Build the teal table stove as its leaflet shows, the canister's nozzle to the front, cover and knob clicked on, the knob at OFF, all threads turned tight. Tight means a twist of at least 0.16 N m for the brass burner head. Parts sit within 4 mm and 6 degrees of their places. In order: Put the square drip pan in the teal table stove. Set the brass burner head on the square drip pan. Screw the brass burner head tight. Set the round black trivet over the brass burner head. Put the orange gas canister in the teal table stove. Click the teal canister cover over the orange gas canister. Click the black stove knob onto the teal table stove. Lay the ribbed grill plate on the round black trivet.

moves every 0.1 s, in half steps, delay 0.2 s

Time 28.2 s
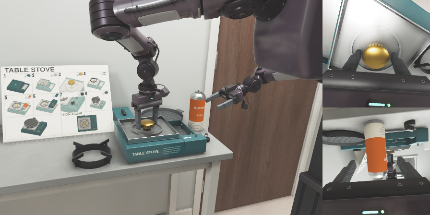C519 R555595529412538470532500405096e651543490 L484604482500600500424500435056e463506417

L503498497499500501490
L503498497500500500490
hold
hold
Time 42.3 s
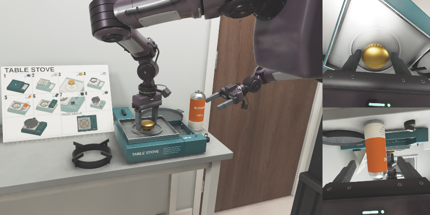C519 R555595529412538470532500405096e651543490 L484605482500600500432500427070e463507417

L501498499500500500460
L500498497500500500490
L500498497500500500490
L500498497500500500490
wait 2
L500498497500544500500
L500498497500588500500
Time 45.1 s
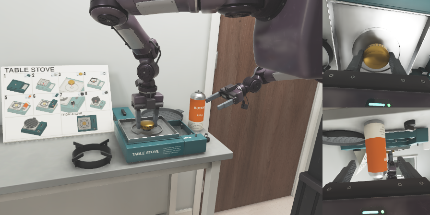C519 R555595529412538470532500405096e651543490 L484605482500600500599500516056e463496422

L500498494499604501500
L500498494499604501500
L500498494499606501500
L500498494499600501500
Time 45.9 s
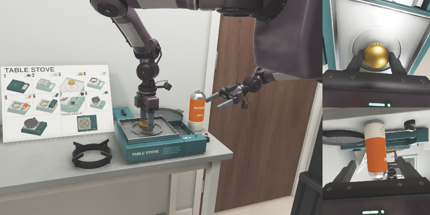C519 R555595529412538470532500405096e651543490 L484605482500600500539500408057e463492425

hold
hold
hold
L504498498500506500513
hold
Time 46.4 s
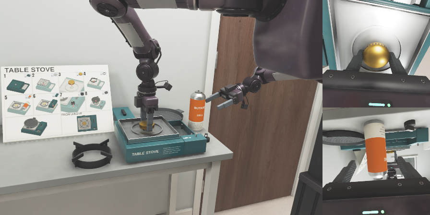C519 R555595529412538470532500405096e651543490 L484605482500600500538500408057e463492425

L501498499
hold
hold
hold
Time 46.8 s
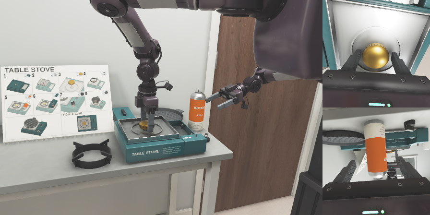C519 R555595529412538470532500405096e651543490 L484605482500600500536500407070e463492425

L501468499
L498442496501496501460e493474483
L481448486505486497460e489478455
L465468474512478492460e485492427
L454482467514474491460
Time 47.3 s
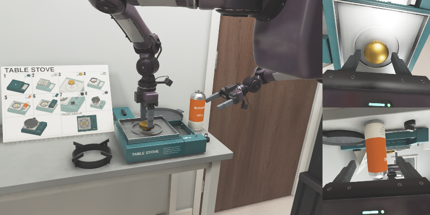C519 R555595529412538470532500405096e651543490 L484598481500600501538501407070e461488419

L449488468515472489471
L449492468515470489500
L450492469516470491500
L450494469516470491500
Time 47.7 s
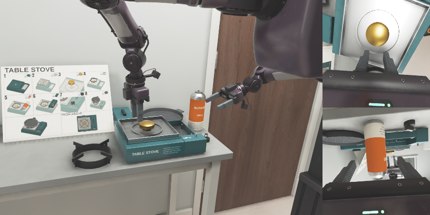C519 R555595529412538470532500405096e651543490 L473594474506599512556507418030e460489399

L449498468516470491500
L449500468515470492500
L449500468514470491500
L447502469516470491500
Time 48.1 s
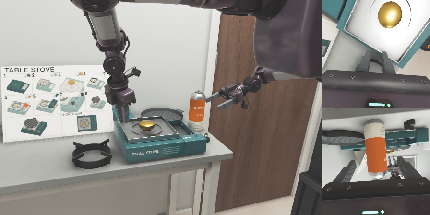C519 R555595529412538470532500405096e651543490 L461594468509596526574511434024e462490383

L449504468516470491500e517510457
L450504466516470491500
L447504469516472491500
L447508466514472491500
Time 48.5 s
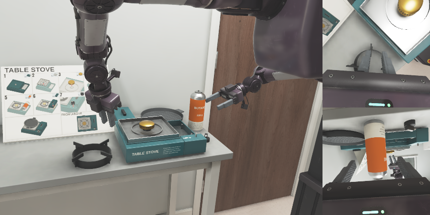C519 R555595529412538470532500405096e651543490 L448595460508591541590511457024e466492372

L449508468515470489500
L449510468516470491500e504492490
L447512469515470492500e500490500
L449516468515470492500e497494506
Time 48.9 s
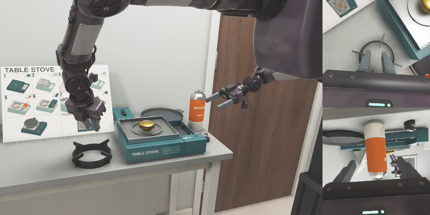C519 R555595529412538470532500405096e651543490 L437596454506586551597508476024e469491367

L450516469516470491500e491496513
L457516473515474492500e487496521
L466516481511480494500e489500525
L484508488505488497500
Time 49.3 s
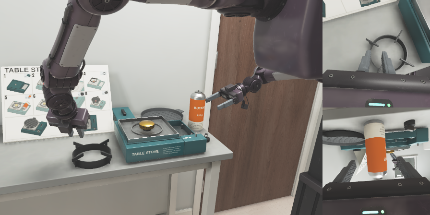C519 R555595529412538470532500405096e651543490 L425600447499579561600502499024e467490369

hold
hold
hold
L502524518501504501500
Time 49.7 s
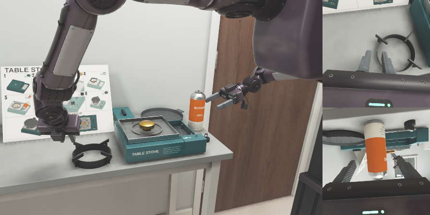C519 R555595529412538470532500405096e651543490 L422602445496577564600500506024e467490371

L503552535501510501500
L506558538500510500500
L507550528500506500500e488538564
L507542517e495540544
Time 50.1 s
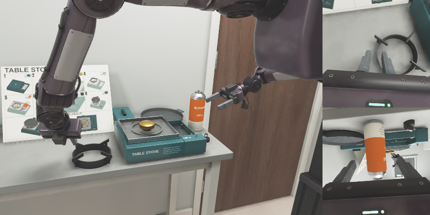C519 R555595529412538470532500405096e651543490 L422611451499577564600500501024e462494384

L506536505499500501476e499536531
L503520503501500501500e501526520
hold
hold
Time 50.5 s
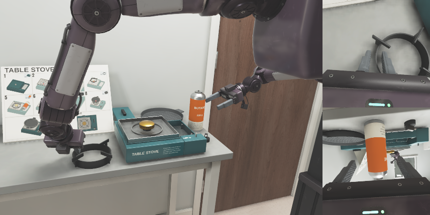C519 R555595529412538470532500405096e651543490 L423619454500577564600500500024e462501391

L501498501
hold
hold
hold
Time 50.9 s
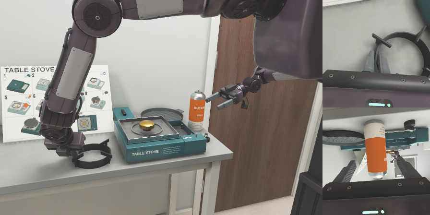C519 R555595529412538470532500405096e651543490 L422620454500576565600500500004e462502391

hold
L507468501
L513436504500498500500
L522410511500498500500
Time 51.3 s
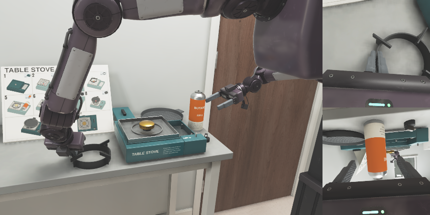C519 R555595529412538470532500405096e651543490 L423618454500576565600501500003e462499389

L538400518
L548400527501498499500
L556408534
L568426541500498500500
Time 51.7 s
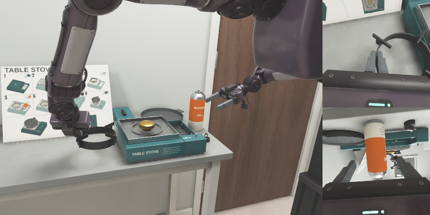C519 R555595529412538470532500405096e651543490 L431595459498576565600501502003e466488373

L578444548
L587470553501498499500
L592492556501498499500
L594512554501498499500
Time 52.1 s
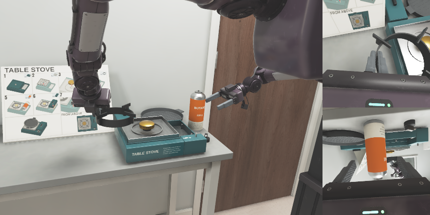C519 R555595529412538470532500405096e651543490 L446586468497576564600501503003e469485367

L588526552501498499500
L576532544500498497500
L559528533
L534514517
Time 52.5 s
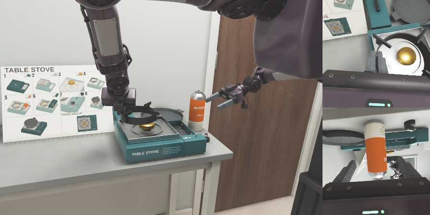C519 R555595529412538470532500405096e651543490 L466592481497577564600500505003e464489376

R503498497 L513502504
hold
hold
L501512499500494500500
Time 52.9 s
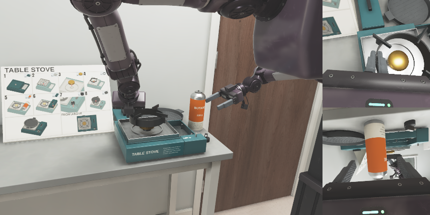C519 R555595529412538470532500405096e651543490 L468594482497577564600500505003e463491380

L503528500500492500500
L503534500500494500500
L503530500
L503522497
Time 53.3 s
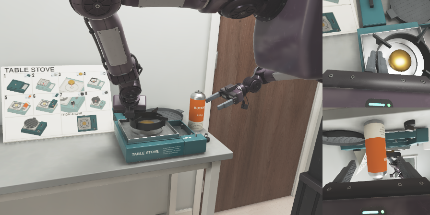C519 R555595529412538470532500405096e651543490 L468599483494577564600500509003e462493383

L503514497500500500517
L503508497
hold
hold
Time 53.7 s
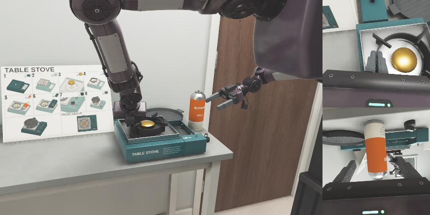C519 R555595529412538470532500405096e651543490 L468603482493577564600501510003e462495386

hold
hold
hold
hold
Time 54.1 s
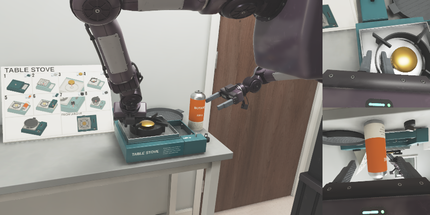C519 R555595529412538470532500405096e651543490 L468603482494577564600500510020e462495386

R502494491500510500500 L503470497
R502492486500522500500 L503444497500500500514
R505492480500528500500 L500434508501498501500
R503492479501530501500 L496442529501496501500
R502496480501532501500 L488462559503492500500
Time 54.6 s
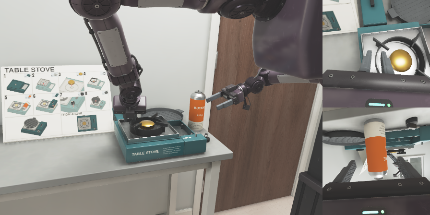C519 R555594527409538482520500402096e659549480 L468594483493576564599500510020e463491381

R503500481499532501500 L482478583503488500500
R503502481499532501500 L481490593504488501500e485520577
R503502481501530501500 L481494593504488501500
R505504483501526501500 L481494593503488503500
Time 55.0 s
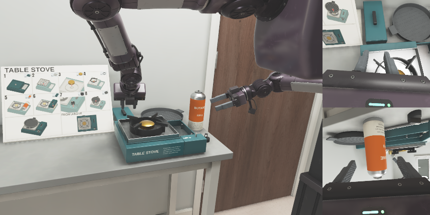C519 R555594523407538504495500400096e666556462 L464589499488575565598500518034e461494391

R506504487500520500500 L482500589503488503500
R504502493500512500500 L482506589504488501500
R503500497 L482512586504488501500
L487520569503490503500
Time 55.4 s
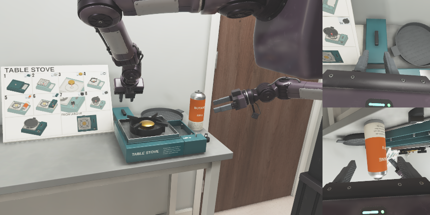C519 R555595520409538519480500402096e667558451 L459590522481573566596500528034e461499409

L491522549501492501500
L496514523
L502502504501498501500
hold
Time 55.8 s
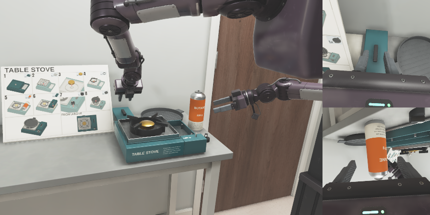C519 R556595520409538518480500402096e668558451 L457594532478572565595500532034e463503420

hold
R472512504
R444524512
R436526512
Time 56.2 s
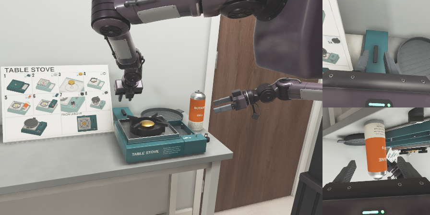C519 R551597521409537518480500402096e665558452 L457593531477572566595501532034e463504420

R443522510
R454518507
R468514506500500500460 L503496497
R485508502499500501460
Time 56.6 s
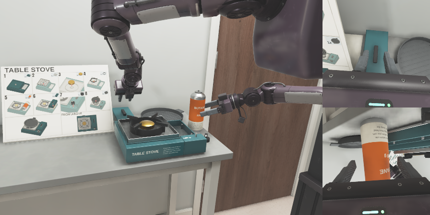C519 R540601523409538518480500402096e654560457 L457594531477572566595501532034e463504420

R494502500500500500460
R500498497500500500500
R501498499
hold
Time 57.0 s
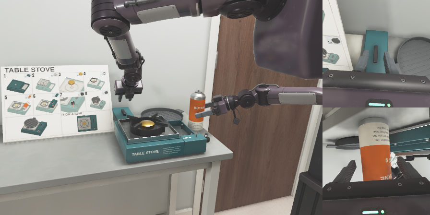C519 R537602524409537518481500402096e652560458 L457594531477572566595501532034e463504420

R503498500500500500460
R504498498500500500460
R504498498500500500460
R503498497500500500490
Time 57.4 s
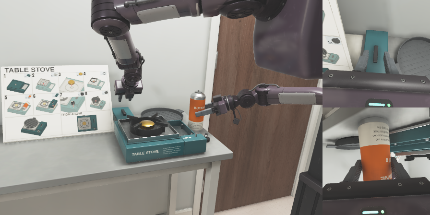C519 R537603524409537518480500402065e652560458 L457594531477572566595501532034e463504420

R503498497500500500490
R501498499500500500490
R501496499
R500484497507498495500
R500472494515496492500
R495470493526492483500
R492476488535488475500
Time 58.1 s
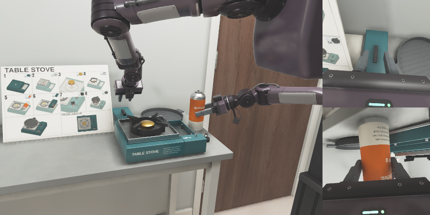C519 R537601523410539518481504402065e653560458 L457594531477572566595501532034e463504420

R488478484546482469500
R485480481552478463500
R483482480550476459500
R482484478549472458500
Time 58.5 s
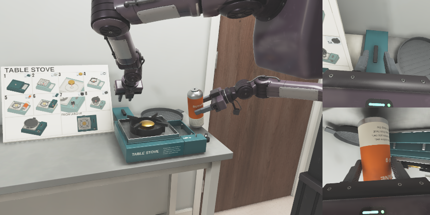C519 R534596521417552522496535406065e655559462 L457594531477572566595501532034e463504420

R482486476547468456500
R482488476544466456500
R480492474541464457500
R480494474538462454500
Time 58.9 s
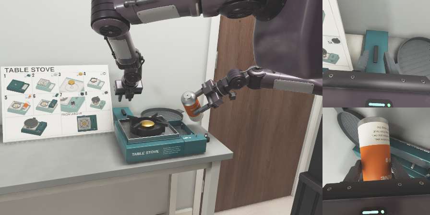C519 R530594516432568528532562428065e651555473 L457594531477572566595501532034e463504420

R481496473536460454500
R481496473534458453500
R481498473530456452500
R480500474526456450500
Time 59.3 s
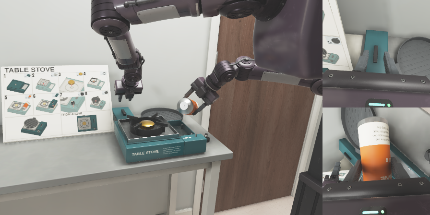C519 R525594511450580532571559462065e639550482 L457594531477572566595501532034e463504420

R481504473521454452500
R481506473519454452500
R486506477515458457500
R489506479511462461500
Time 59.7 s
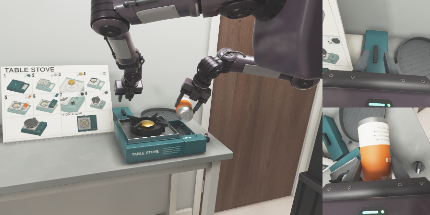C519 R520595505470589534595531502065e619546482 L457594531477572566595501532034e463504420

R493506483505470470500
R495504488503478479500
R501502493
R503498497501498499500
